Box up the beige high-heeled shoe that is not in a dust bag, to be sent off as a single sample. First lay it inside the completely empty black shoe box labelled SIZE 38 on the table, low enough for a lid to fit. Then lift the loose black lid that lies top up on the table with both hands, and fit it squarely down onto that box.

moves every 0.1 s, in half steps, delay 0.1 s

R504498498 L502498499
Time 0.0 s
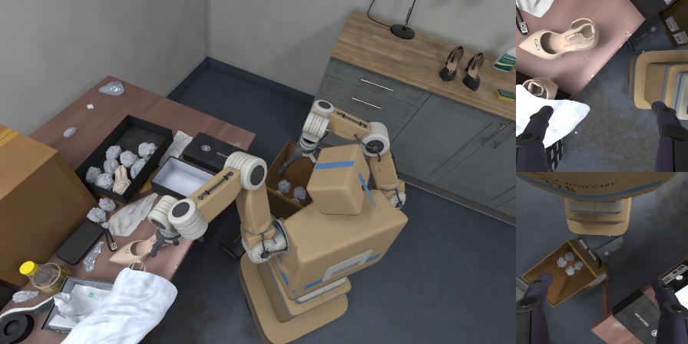C555 R566704396500600500407500463126t500426646i500574647e621656396 L465714320500600500593500537126t500575646i500426647e513648350

R504496498 L504494498
R504490498e498496501 L504490498e495496502
R504482498e497488499 L504482498e491490504
R504476498e497480499 L503474497e490482502
R503470497e497474499 L501468497e493474499
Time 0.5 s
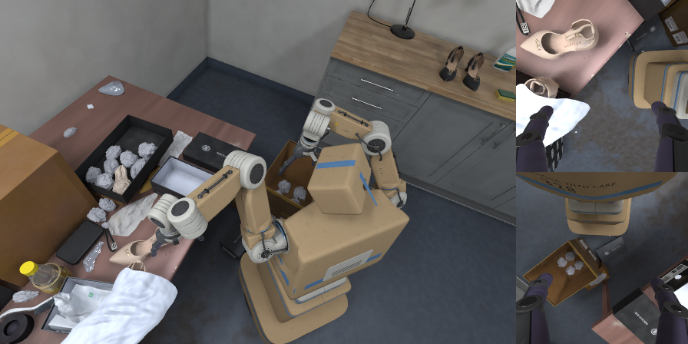C555 R567701396500600500407500463126t500426646i500574647e622653396 L466711320500600500593500537126t500575646i500426647e512646350

R503462497e497468499 L502462499e493468499
R504456498501500502500e497464499 L504456498e495464498
R503450501e500462500 L504450498501500502500e499458492
R502444499e501462502 L502444499e504454485
R504450498e498462501 L502448499e501456488
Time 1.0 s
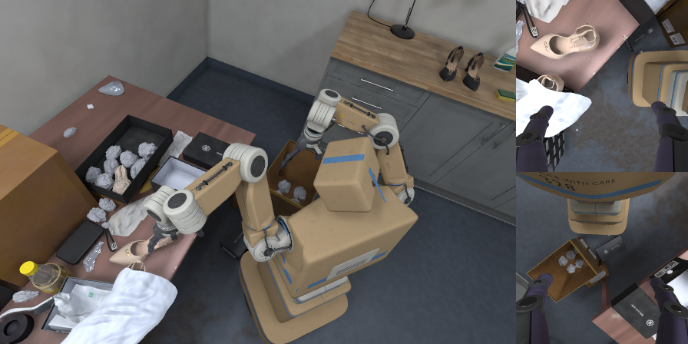C555 R566689396500600500407500463126t500426646i500574647e623643395 L465698320500600500593500537126t500575646i500426647e513635348

R504456498e497464499 L504454498e499458494
R502456499e497462499 L502456499e499458494
R504456498e497464499 L502456499e501458493
R504456498e498462496 L504454498e501458493
R504458498e498462496 L504456498e500460496
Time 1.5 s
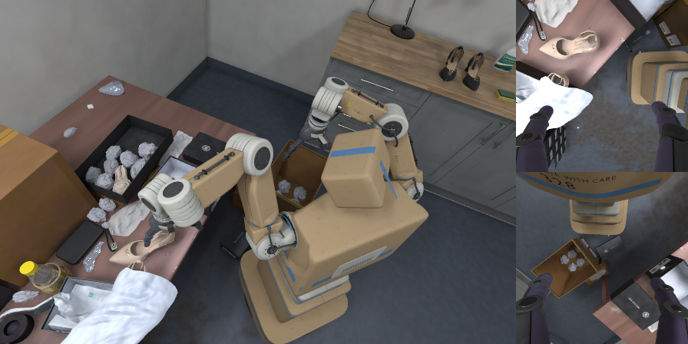C555 R567677395500600500407500463126t500426646i500574647e623632394 L465687319500600500593500537126t500575646i500426647e513624346

R504458498e498464496 L504458498e500460496
R504456498502500499500e498462495 L502458499e500460496
R505454496503500501500e499458492 L502458499e498458496
R506450493e500456491 L504454498e498458496
R506450493503500501500e500458491 L504456498e498460496
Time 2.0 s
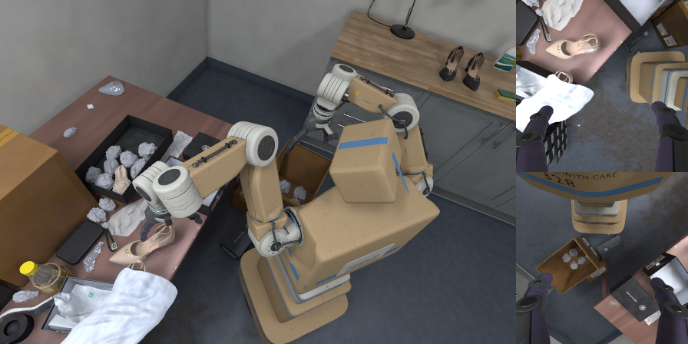C555 R567666395500600501407500463126t500426646i500574647e624621392 L465676319500600500593500537126t500575646i500426647e514613345

R506450493503500501500e500458491 L504456498e500458496
R506454493503500501500e500458491 L503458501e498458496
R506454493503500501500e500458491 L504458500e498460496
R506454493503500501500e499460494 L504458498e498462496
R506452493503500501500e499460494 L504458498e498460496
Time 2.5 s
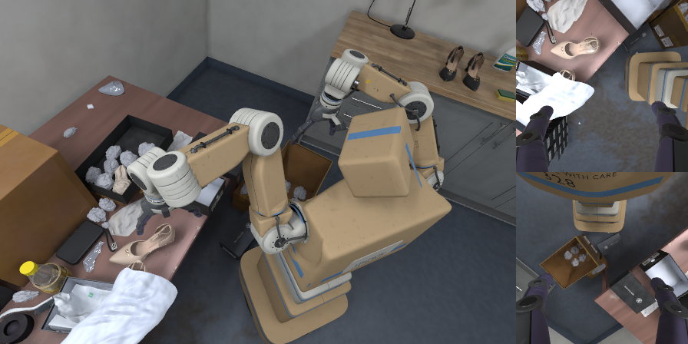C555 R567653393499600504407500463126t500426646i500574647e625609390 L465665320500600500593500537126t500575646i500426647e515602345

R506450493503500501500e500458496 L502454499e499458494
R506452493503500501500e500458496 L502456499e498458495
R506450493e500458496 L504454498e498458495
R505454496501500502500e500460496 L504456498e498460496
R505456496e499460494 L504458498500500500500e499460498
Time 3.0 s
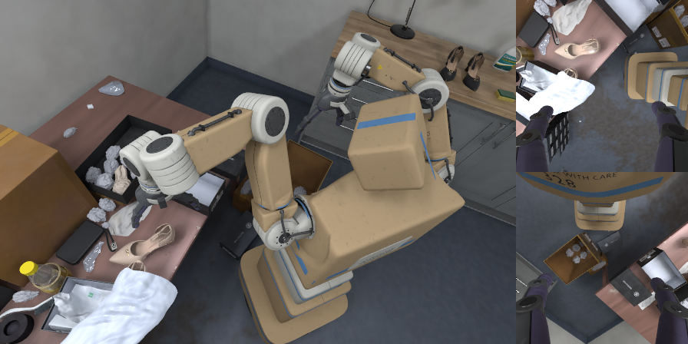C555 R568641392498600505407500463126t500426646i500574647e626597388 L465654320500600500593500537126t500575646i500426647e515591343

R506454495503500501500e499460494 L502458499e497460499
R506452493e498458495 L502456499e498458496
R504452494503500501500e498458496 L504456498e499458498
R505452496e498458496 L504454500e499458498
R505452496501500502500e501458497 L504452500e498458496
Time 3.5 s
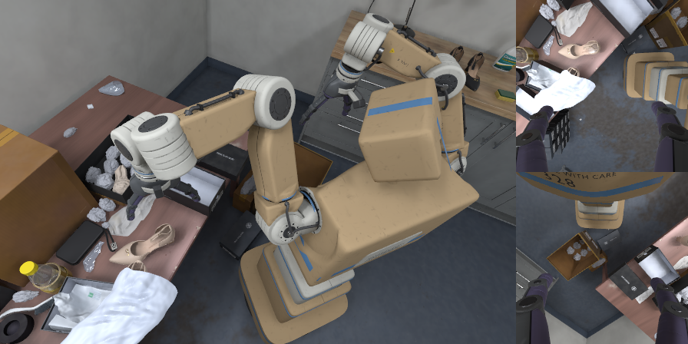C555 R568628391498600507407500463126t500426646i500574647e626585386 L465643320500600500593500537126t500575646i500426647e515579343

R505456496501500502500e498460496 L504456498e497460499
R505454496e498460496 L504458498e497460499
R505454496e499460498 L502458499e497460499
R506454495503500501500e499460498 L502456499e499460498
R505456498e498460496 L504456498e497460499
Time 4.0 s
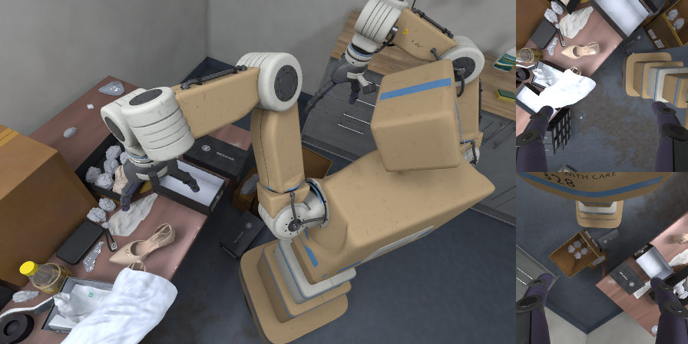C555 R568617390497600508407500463126t500426646i500574647e627574385 L465632320500600500593500537126t500575646i500426647e515569342

R505460496e497460497 L504460498e496462502
R505466496e496462495 L504466498e494464507
R504474498e494468496 L504474498e495472509
R504482498e496482500 L504482498e497482503
hold
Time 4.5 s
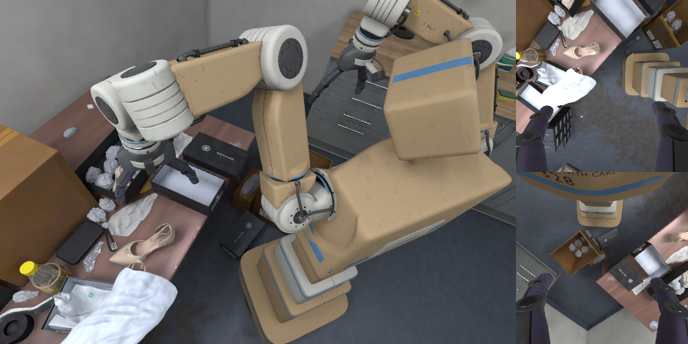C555 R568609390497600509407500463126t500426646i500574647e626564384 L465625320500600500593500537126t500575646i500426647e515560344

R505494498 L504494498
hold
hold
hold
L477530502491476510500t500493500i500507500e500516535
L451564502484454523500t500488500i500512500e496538570
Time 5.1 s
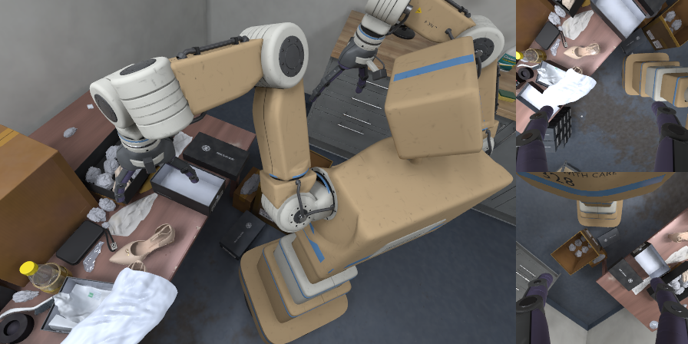C555 R569609390497600509407500463126t500426646i500574647e626564384 L465625320499600500592501539126t500574646i500426647e515561346

L440578503480444529500t500489500i500511500e487558583
L437576502479444531500t500491500i500511500
R504498498 L438574499478444534500t500494500i500511500
L438574499478444538500t500495500i500511500
L435572501475444542500t500495500i500511500
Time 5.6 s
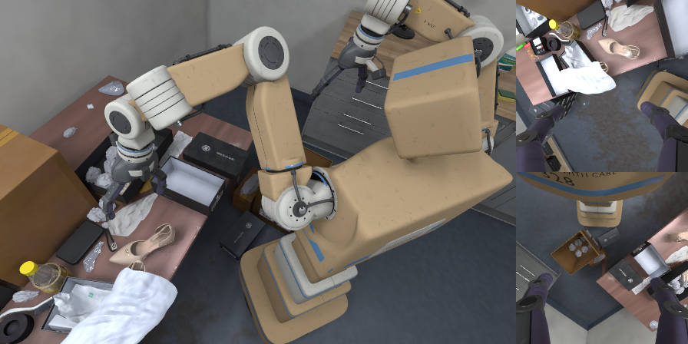C555 R568609390497600509407500463126t500426646i500574647e626564384 L447646320480595475558532575096t500558646i500445647e510580367

L435566503473446543500t500493500i500511500
L434562503471450544500t500492500i500511500
L434556505468454545500t500492500i500511500
L440544503465460544500t500492500i500512500e485604526
L444536503462466543500t500492500i500512500
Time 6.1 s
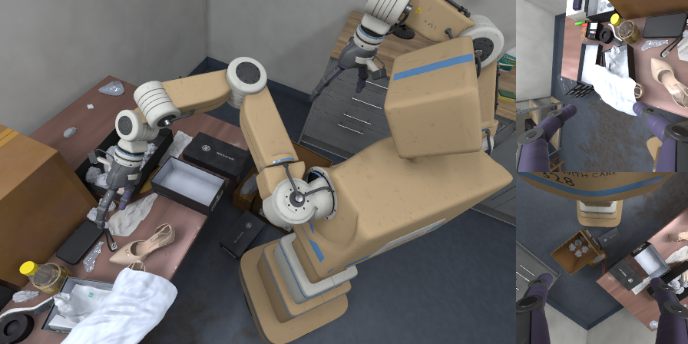C555 R568609390497600509407500463126t500426646i500574647e626564384 L429663320467573440503564576069t500547646i500462647e506607379

L449526503460472542500t500492500i500512500
L453520503459480540500t500490500i500506500
L455512503454486540500t500488500i500506500
L459506501454492538500t500488500
L465500500453500536500t500497499i500506499
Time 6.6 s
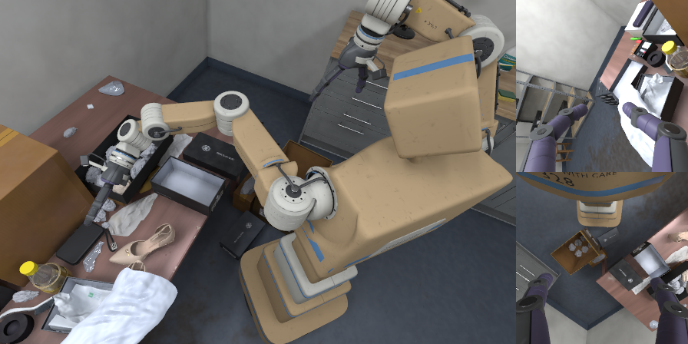C555 R568609390497600509407500463126t500426646i500574647e627564383 L415667321464531412462581544040t500531647i500475647e500633377

L470496500451506533500t500490497i500517495
L473490499450512529500t500496499i500505499
L479488496451516527500t500489498i500511496
L483486497451524522500t500501501i500491502
L488484497451528518500
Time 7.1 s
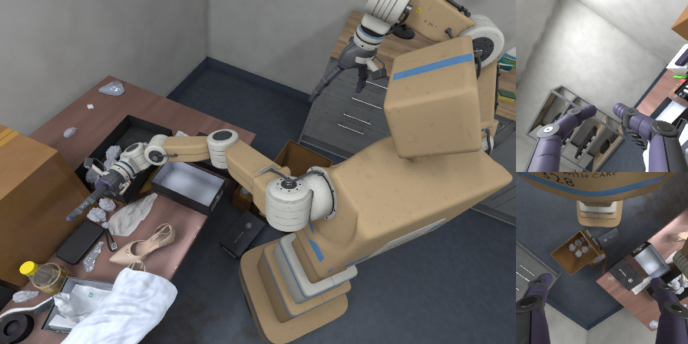C555 R568609390497600509407500463126t500426646i500574647e627564383 L406665321455480413441580513016t500520644i500487644e499659367

L492484497451532513500
L494484496454536510500t500501501
L498486496457540506500
L504488498461540502500
L506492499476526500500
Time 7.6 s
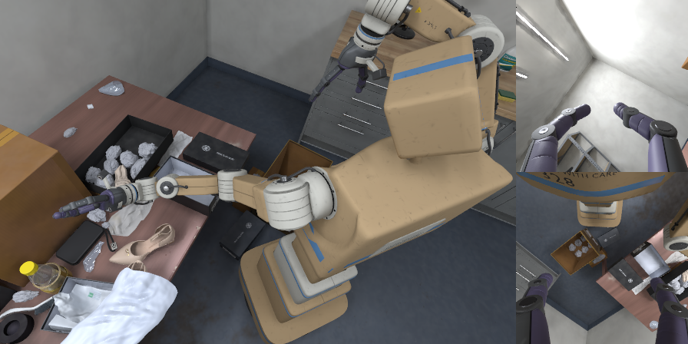C555 R569609390497600509407500463126t500426646i500574647e627564384 L403661321435446446435576501030t500523646i500477646e510682351

hold
L502494499
L502496499498500501500
hold
hold
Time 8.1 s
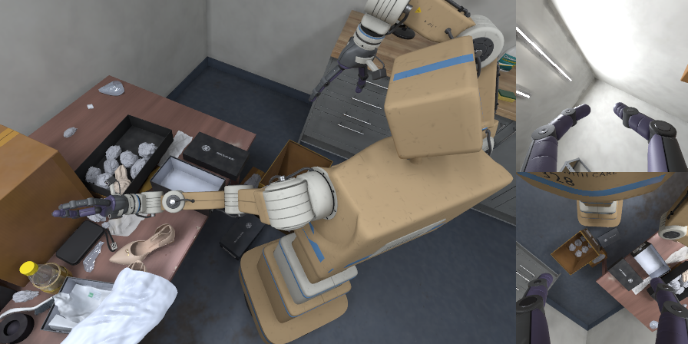C555 R568609390497600509407500463126t500426646i500574647e626564384 L404661322431442456436576500030t500523646i500477646e511684348

L503494497
hold
L505496498493510499500
L509496496480528494500
L515500493471540489500
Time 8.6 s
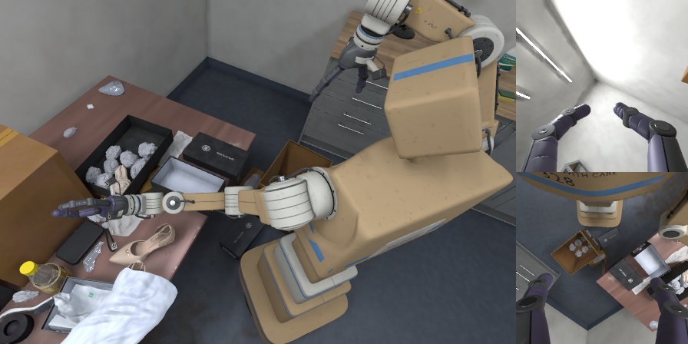C555 R568609390497600509407500463126t500426646i500574647e626564384 L404661321428441463436577500030t500523646i500477646e515688343

L520504495469544485500e549542414
L523512498471546480500e548534411
L526520499473548475500e545526405
L532530499477546469500e544518402
L537540499480544465500
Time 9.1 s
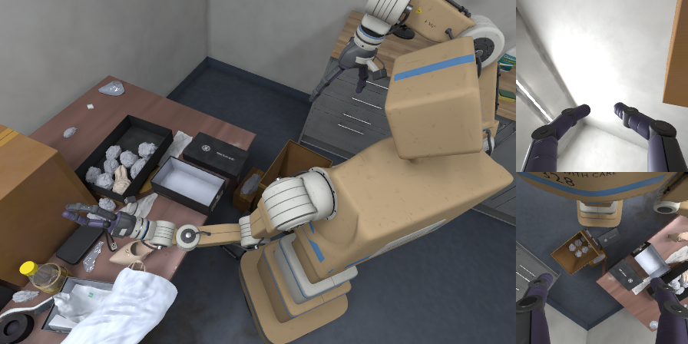C555 R569609390497600509407500463126t500426646i500574647e626564384 L408665322413452510452588503030t500523646i500477646e528696319

L541552499484538463500
L547566501486536458500
L551576501489532457500
L551582501493528455500
L550586504496522458500
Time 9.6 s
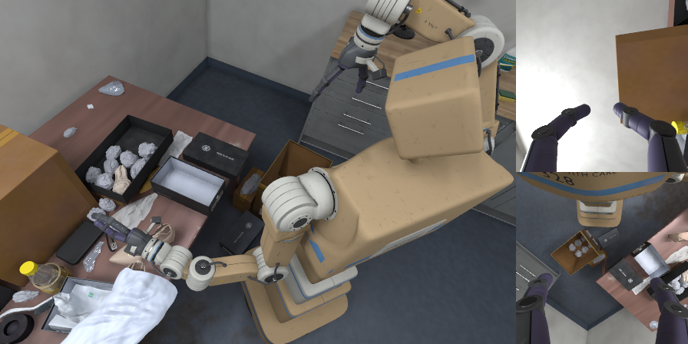C555 R569609390497600509407500463126t500426646i500574647e626564384 L420684323410489543488599501030t500523646i500477646e539695298

L550586504499516459500
L547584503501512462500
L547586503499510463500e518494486
L545588504500506465500e515496493
L545588504502504464500e515496493
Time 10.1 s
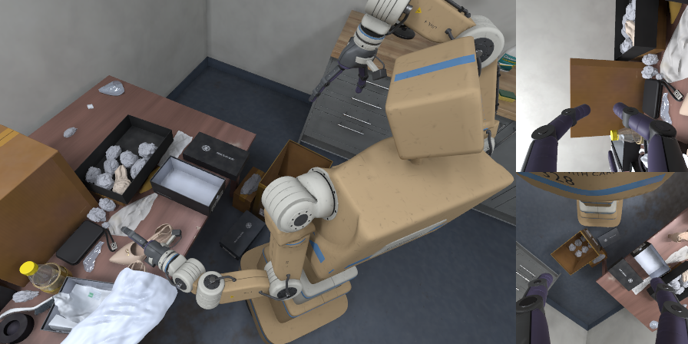C555 R569609390497600509407500463126t500426646i500574647e626564384 L432708325418520554524597500030t500523646i500477646e545693292

L545590504502502464500
L546588506502502466500
L540590506501500469500
L533592505501500473500
L520594506502500479500
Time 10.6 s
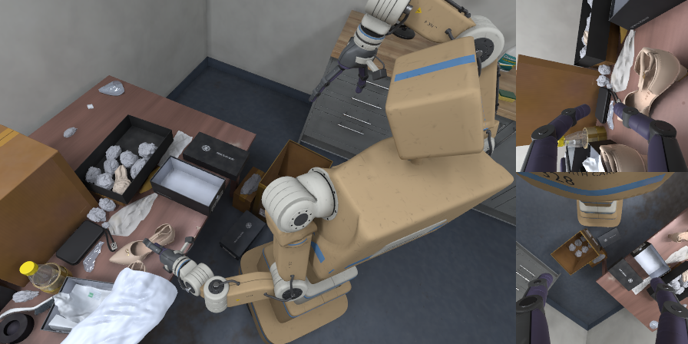C555 R569609390497600509407500463126t500426646i500574647e626564384 L443734326428542555552586501030t500523646i500477646e547692292

L506592508
L497580508
L496562506
L499540503
L500516500
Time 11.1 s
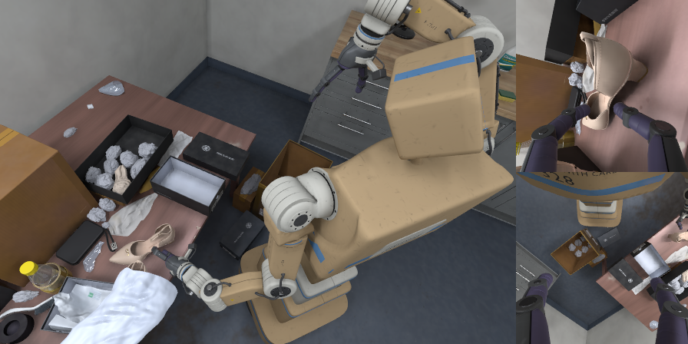C555 R568609390497600509407500463126t500426646i500574647e626564384 L444755328431546556557582502030t500523646i500477646e539694294

hold
hold
hold
hold
hold
L504492498
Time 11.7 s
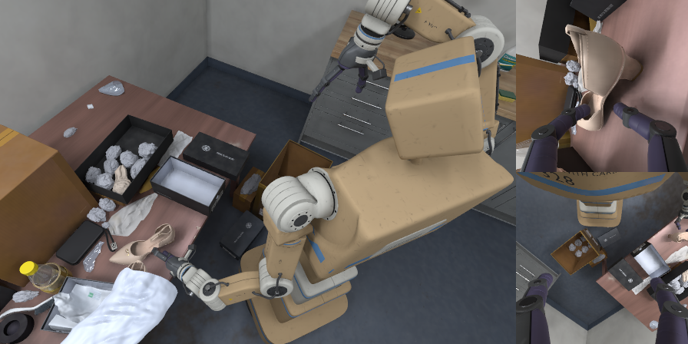C555 R569609390497600509407500463126t500426646i500574647e626564384 L444757328431547555557582502030t500523646i500477646e539694294

hold
hold
hold
L493504508
L481508517
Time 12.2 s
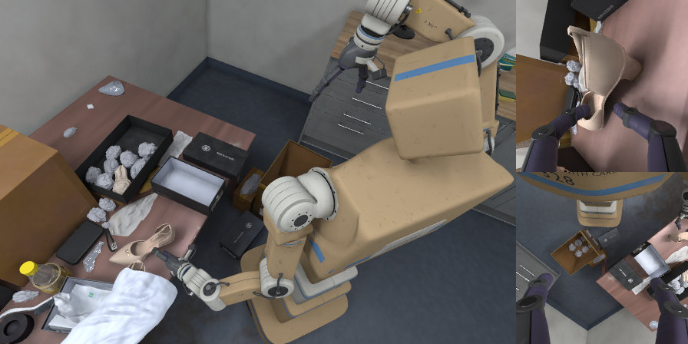C555 R569609390497600509407500463126t500426646i500574647e626564384 L444757329431547556557582502030t500523646i500477646e538694294

L476510520
L478510519t500497500i500503500
L480508518t500494498i500507498
L481508517t500498500i500503500
L487504510t500493498i500509497
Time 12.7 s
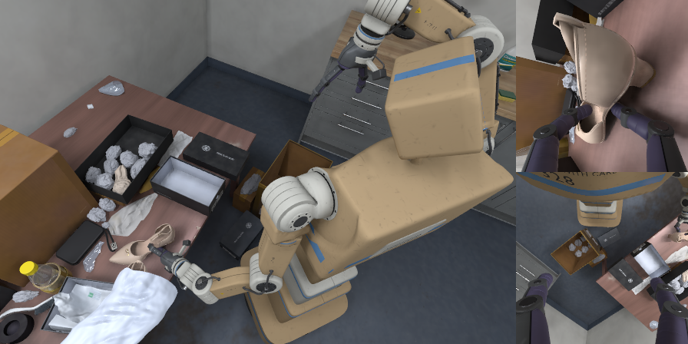C555 R569609390497600509407500463126t500426646i500574647e626564384 L437760334431547556557582502021t500519645i500481645e531695297

Lt500501501i500498501
Lt500502501
Lt500498501
hold
Lt500495500
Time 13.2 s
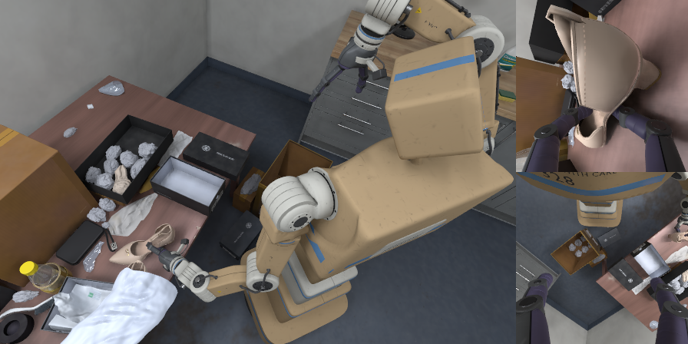C555 R569609390497600509407500463126t500426646i500574647e626564384 L437761335431547555557582502020t500516646i500480646e530695297

Lt500495500
Lt500495500
Lt500498499i500503499
Lt500492496i500514496
Lt500484491i500525489
Lt500477487i500533483
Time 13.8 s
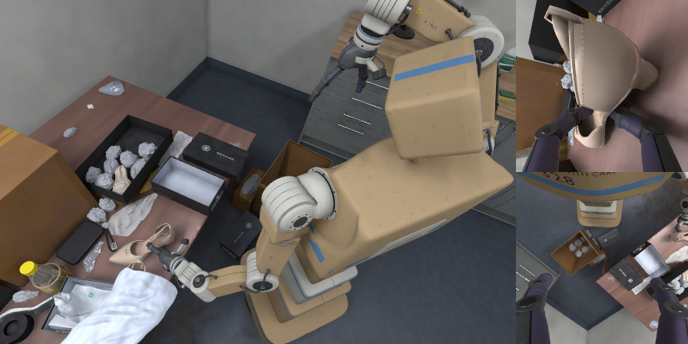C555 R569609390497600509407500463126t500426646i500574647e626564384 L436761335431547555557582502013t500512646i500482646e530695297

Lt500478488
L504498498499500498500
Lt500482490i500526486
hold
hold
